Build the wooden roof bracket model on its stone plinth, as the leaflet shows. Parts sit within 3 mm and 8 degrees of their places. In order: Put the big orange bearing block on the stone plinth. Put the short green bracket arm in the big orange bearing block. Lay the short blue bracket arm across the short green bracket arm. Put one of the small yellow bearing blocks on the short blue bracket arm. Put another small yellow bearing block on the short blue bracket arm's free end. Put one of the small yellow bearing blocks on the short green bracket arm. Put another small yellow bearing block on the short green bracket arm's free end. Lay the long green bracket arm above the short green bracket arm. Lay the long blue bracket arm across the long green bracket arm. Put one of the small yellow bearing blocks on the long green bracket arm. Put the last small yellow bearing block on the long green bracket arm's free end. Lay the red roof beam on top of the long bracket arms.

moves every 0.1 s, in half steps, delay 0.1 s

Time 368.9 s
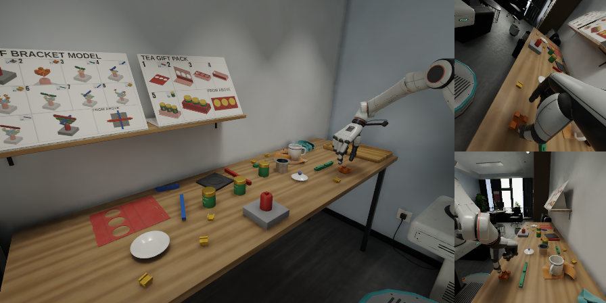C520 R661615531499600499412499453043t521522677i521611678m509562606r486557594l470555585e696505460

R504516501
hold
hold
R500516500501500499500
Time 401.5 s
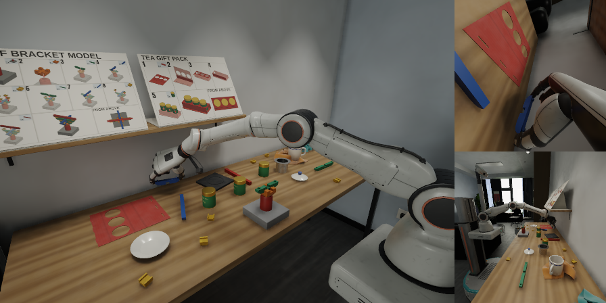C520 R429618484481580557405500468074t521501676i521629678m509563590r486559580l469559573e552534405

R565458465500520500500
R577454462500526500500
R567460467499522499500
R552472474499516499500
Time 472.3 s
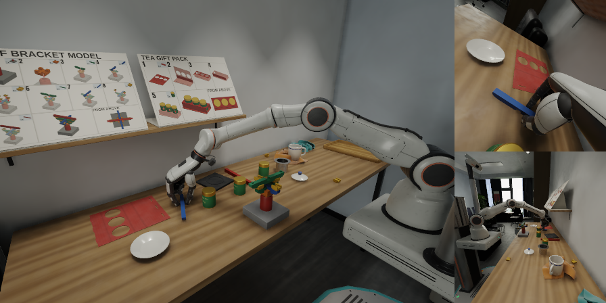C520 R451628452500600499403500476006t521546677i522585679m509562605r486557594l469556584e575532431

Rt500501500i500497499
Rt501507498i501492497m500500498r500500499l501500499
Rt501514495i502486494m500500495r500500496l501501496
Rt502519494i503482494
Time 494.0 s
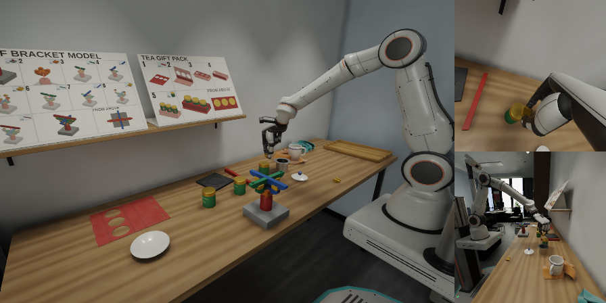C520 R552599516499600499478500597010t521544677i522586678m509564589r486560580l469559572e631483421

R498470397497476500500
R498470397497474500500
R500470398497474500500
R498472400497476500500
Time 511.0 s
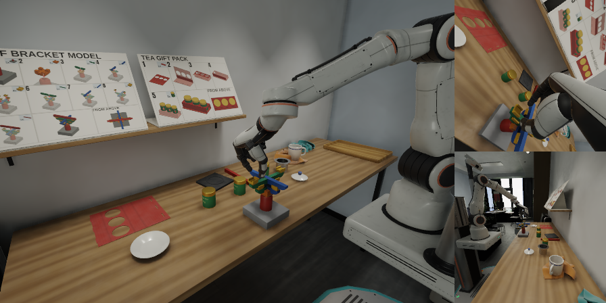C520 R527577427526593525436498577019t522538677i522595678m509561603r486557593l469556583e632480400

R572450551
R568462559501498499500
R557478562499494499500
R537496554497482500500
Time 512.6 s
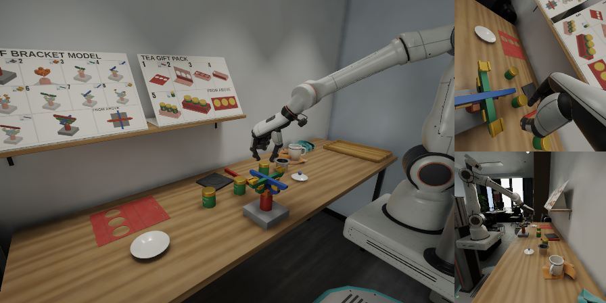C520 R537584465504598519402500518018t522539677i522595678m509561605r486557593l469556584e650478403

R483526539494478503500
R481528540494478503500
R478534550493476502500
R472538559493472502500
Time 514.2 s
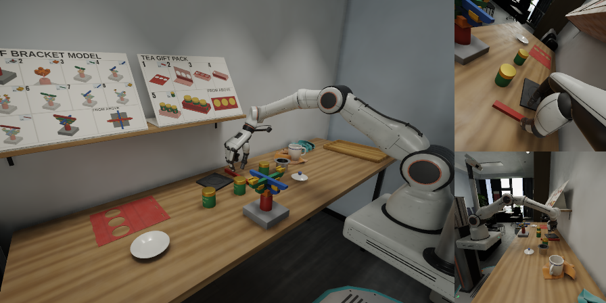C520 R512619516500600499419500441018t522539677i522595678m509561605r486557593l469556584e600529464

R499512510500498500500
R501500501
hold
hold
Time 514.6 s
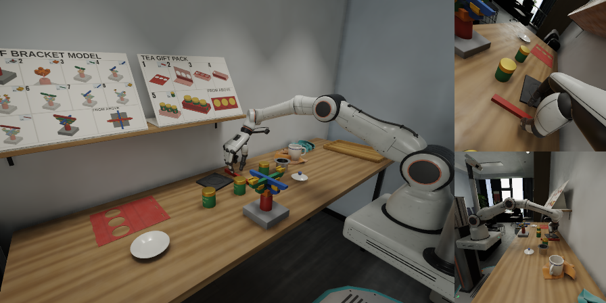C520 R511620518501600499420500440018t522539677i522595678m509561605r486557593l469556584e599532465

hold
hold
R503496497
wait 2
R503498500
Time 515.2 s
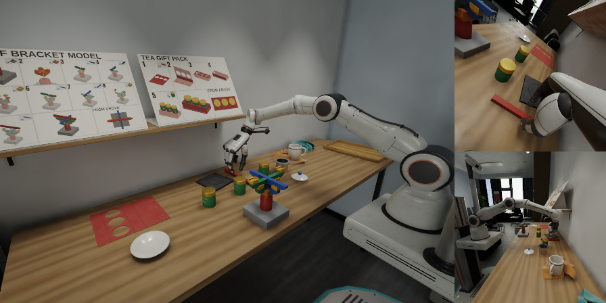C520 R511620518500600499420500440018t522539677i522595678m509561605r486557593l469556584e599532465

hold
R503500500
R503512500
R503524500
R504530498
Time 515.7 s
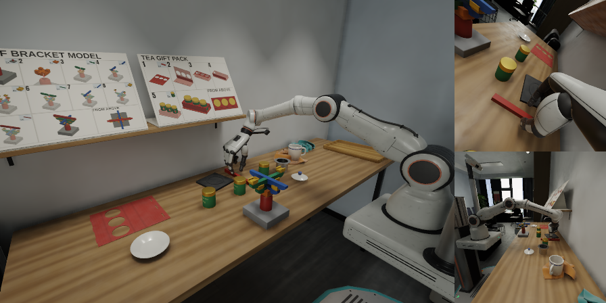C520 R512623518501600499420500440018t522539677i522595678m509561605r486557593l469556584e599533466

R504526498501500501500t500503500i500499500
R503518500t500506500i500496500
R503508500
Rt500505500i500496500
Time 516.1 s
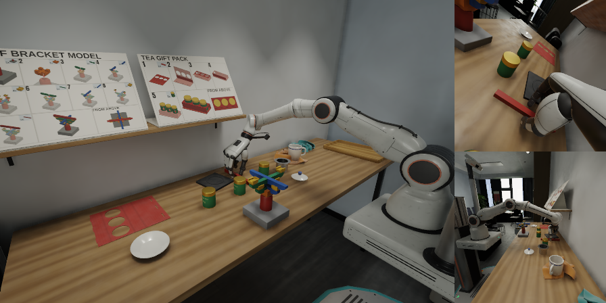C520 R512628518500600499420500440012t522543677i522592678m509561605r486557593l469556584e599534466

Rt500505500i500496500
Rt499505500i500496500
Rt499505500i500495500
Rt499505500i500495500
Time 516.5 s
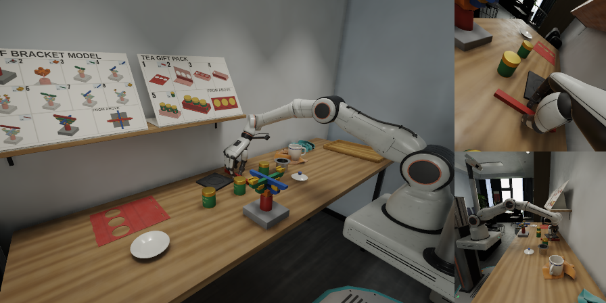C520 R512628518500600499420500440004t521549677i522588678m509561606r486557593l469556584e599534466

Rt500505500i500495500
Rt500501500i500498500
Rt501506498i501495498m500500499r500500499l501500499
R501496499t501511496i502490497m500500496r500500496l501500496
R501484499t502516494i503486495m500499495
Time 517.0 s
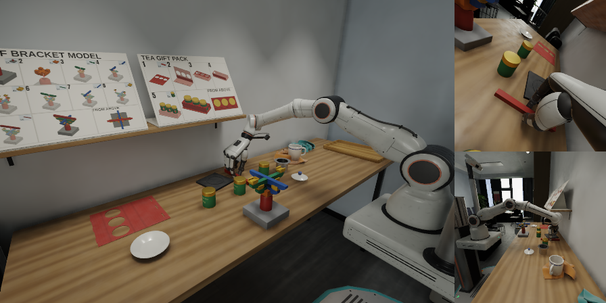C520 R512628518500600499420500440001t521551677i522585678m509561605r486557593l470556584e599534466

R501466499m500500495r500500496l501501496
R503456500i502485495m500500495r500500496l501501496
R503456500t501514496m500500495r500500496
R503472500m500500496r500501496l500501497
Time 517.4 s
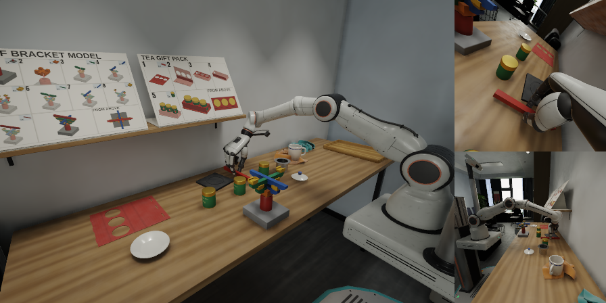C520 R512622518500600499420500440000t521553676i523584678m509561599r486557588l470557579e599532465

Rm500500496r500501496l500501497
R501498499m500500496r499501496l500501497
Rm500500496r499501496l500501497
R503494497t502515495m500501496
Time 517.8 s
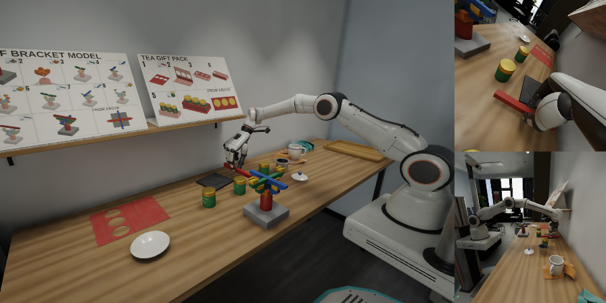C520 R512619518500600499420500440000t521553676i523584678m510562593r486558582l470558575e600531465

R514484485501508501500r500502498l500501498
R527470471503516503500
R538456462503522503500m500502499r500502499
R544452456503528503500
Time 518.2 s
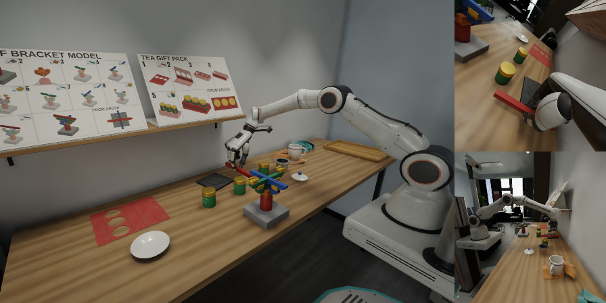C520 R515615514499600501415499447000t521553676i523584678m510563590r486559580l469559572e605515458

R544452453501532501500
R541454453500532500500
R535458456499532499500
R530458459499534499500
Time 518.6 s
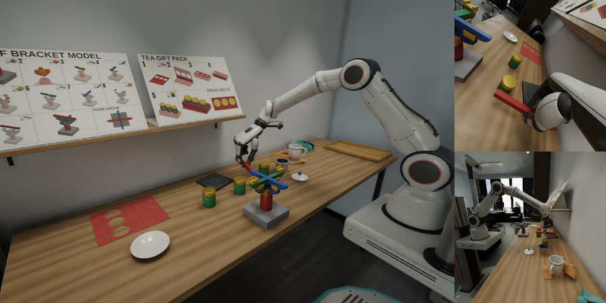C520 R524605504498600502405499470000t521553676i523584678m510564589r486560580l469559572e617496444

R524458460497534497500
R517456458496534496500
R511452453496534496500
R509444443496534499500
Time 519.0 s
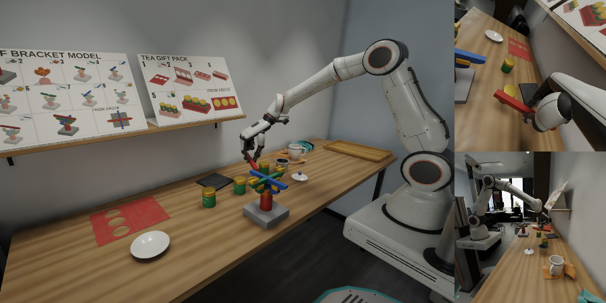C520 R529596495500600500400500497000t521553676i523584678m510564589r486560580l469559572e625487430

R511438436497532500500
R509434429497532500500
R510440425499534499500
R510452425499532499500
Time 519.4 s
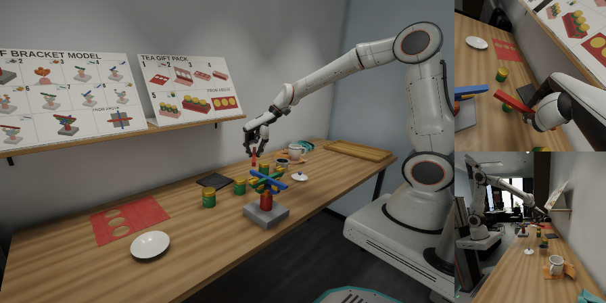C520 R530583481499600497403500523000t521553676i523584678m510564589r486560580l469559572e638480413

R510462425499530499500
R512476432501526496500
R513486436501526496500
R511494439503526497500
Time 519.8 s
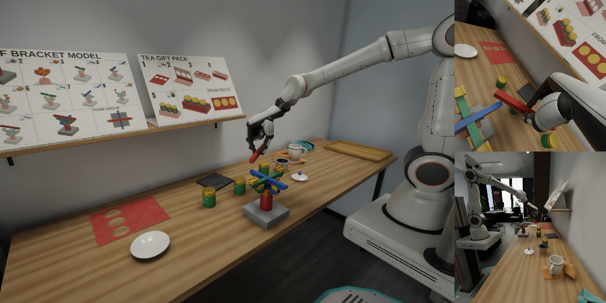C520 R533576465500600498410501544000t521553676i523584678m510564589r486560580l469559572e649478403

R511498442501526496500
R509500440503528494500
R511496433501530496500
R510492428501532499500
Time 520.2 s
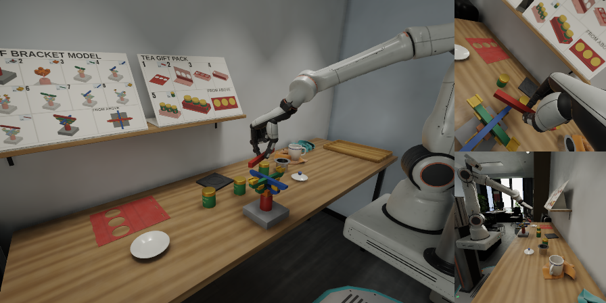C520 R535576452502600500422501563000t521553676i523584678m510564589r486560580l469559572e656479400

R509498426500534500500
R508510433499530501500
R506524453499520501500
R503528476499510499500
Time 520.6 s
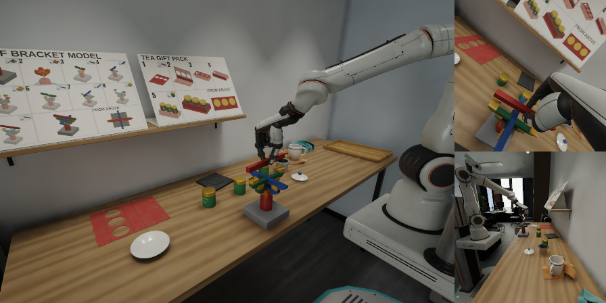C520 R537576436499600501439499579000t521553676i523584678m510564589r486560580l469559572e659479401

R503520491
Rt503514496r499501499
hold
hold
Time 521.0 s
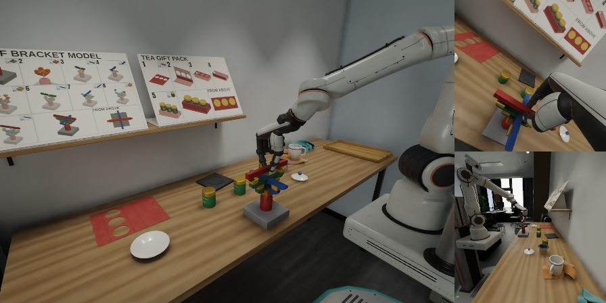C520 R537580434500600501441500581000t522553676i523584678m510564589r486560579l469559572e657479401

hold
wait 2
R503500503
hold
hold
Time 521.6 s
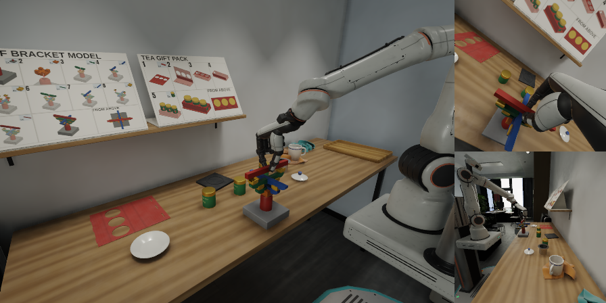C520 R537580435500600500441500581000t522553677i523584678m510564589r485560579l469559572e657479401

hold
R501500499500498500500
R501502499501496501500
R503502500501496501500
hold
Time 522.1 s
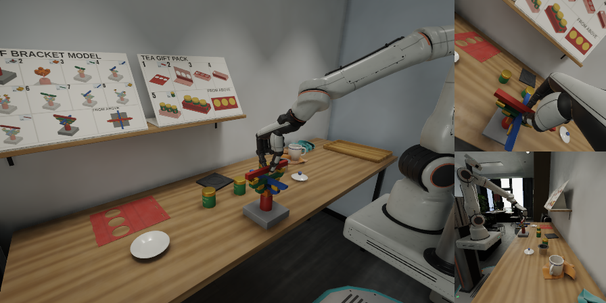C520 R537581435500600501439499579000t522553677i523584678m510564589r485560579l469559572e657479401

R501502501499498501500
R501504501
R503506500500500500500
R503508500
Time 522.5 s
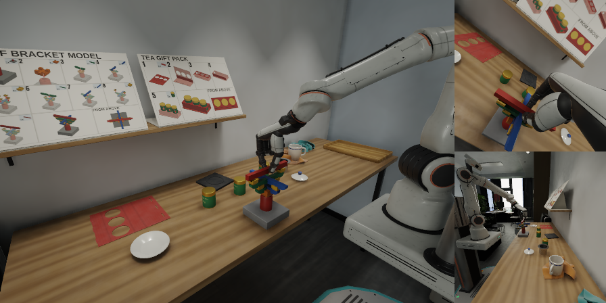C520 R537581435500600500438499579000t522553677i523584678m510564589r485560579l469559572e657479401

R501508501
R501506501
hold
R503500500
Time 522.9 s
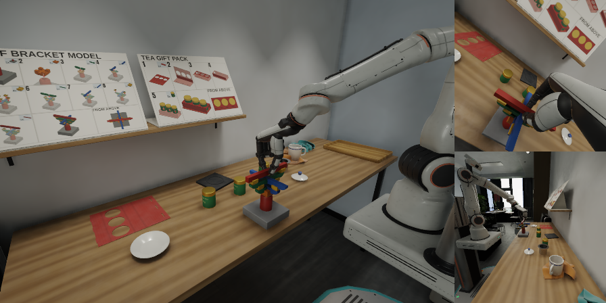C520 R537583435500600501439499579000t522553677i523584678m510564589r485560579l469559572e657479401

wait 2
Rt501507498i501493498
R501498501t500499500i500499500
Ri500501500
Rt500499500i500502500
R503498500t500499500i500502500
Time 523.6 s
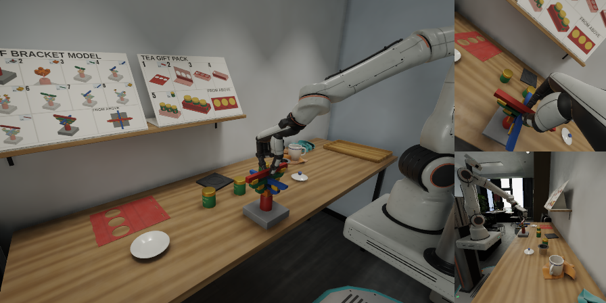C520 R537583435500600501439499579003t522551677i523586678m510564589r485560579l469559572e657479401

Rt500498500i499503500
Rt500490500i499507500m500497504r500500504l501498504
Rt500491500i499506500m500499505r500498505l500498504
Ri499503500m499498510r500497510l501497508
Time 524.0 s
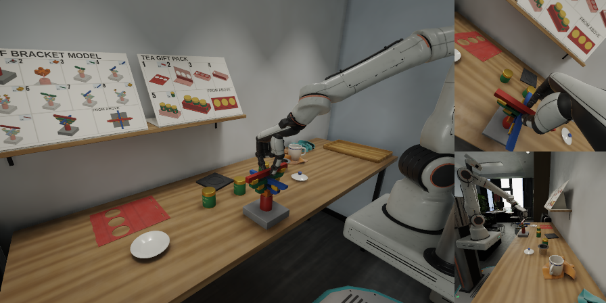C520 R537583434500600501439499579013t522543677i522592678m510562593r486560583l469558575e657479401

R501494501m499501507l500499505
R501474501m499500504r500500505l501500505
R503452500m500500503r500500503l501500502
R503432500m500500503r500500503l501500502
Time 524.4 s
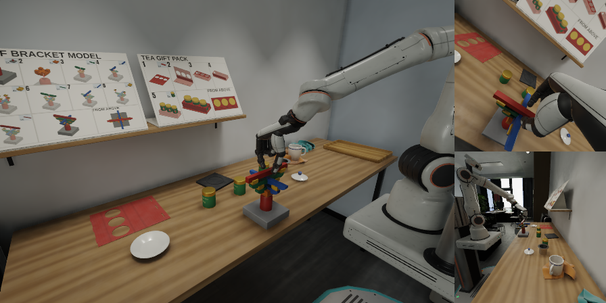C520 R537578434500600501439499579016t521541677i521593678m509562599r486558590l469557581e659479401

R501424501m500500503r500500503l500500502
R501434501m500500503r500500502l500500502
R501450501i500499500m500500503
R501474501m500500503l501499501
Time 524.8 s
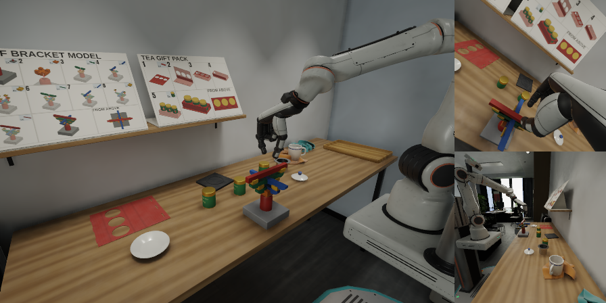C520 R537564434499600501439499579015t521541677i521593678m509562603r486558593l469556584e663479401

hold
hold
hold
hold
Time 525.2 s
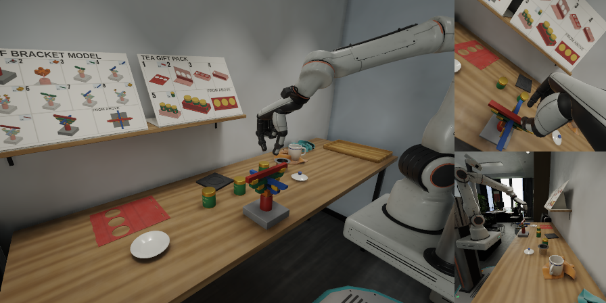C520 R537563435500600501439499579015t521541677i522593678m509562605r486557594l470555584e663479401

hold
hold
hold
hold
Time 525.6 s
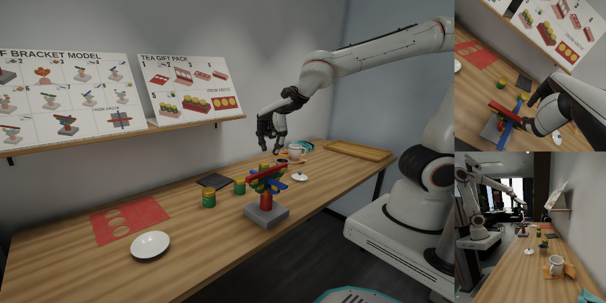C520 R537563435500600501439499579015t521541677i522593678m509562605r486557594l470555584e663479401

hold
hold
hold
hold
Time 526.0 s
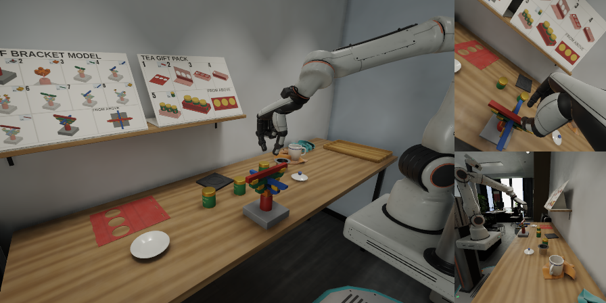C520 R537563435500600501439499579015t521541677i522593678m509562605r486557594l470555584e663479401

done
